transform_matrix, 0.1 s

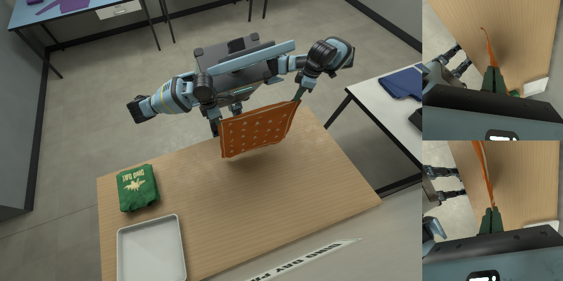R 384 -183 440, 8 18 -98, 100 0 8, 2. L 387 194 438, 9 -20 -97, 82 -55 19, 3. Base. Camera 848 -309 1131, -48 9 -87, 31 95 -7
right matrix: -0.011 0.997 0.082 0.384 0.984 -0.004 0.177 -0.183 0.177 0.083 -0.981 0.440; gripper: 0.002
left matrix: 0.573 0.815 0.089 0.387 0.811 -0.548 -0.204 0.194 -0.118 0.189 -0.975 0.438; gripper: 0.003
base: 0.000 0.000 0.000

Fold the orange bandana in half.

right matrix: -0.011 0.997 0.081 0.389 0.984 -0.004 0.177 -0.182 0.177 0.082 -0.981 0.436; gripper: 0.000
left matrix: 0.587 0.805 0.085 0.392 0.801 -0.562 -0.206 0.193 -0.118 0.189 -0.975 0.434; gripper: 0.005
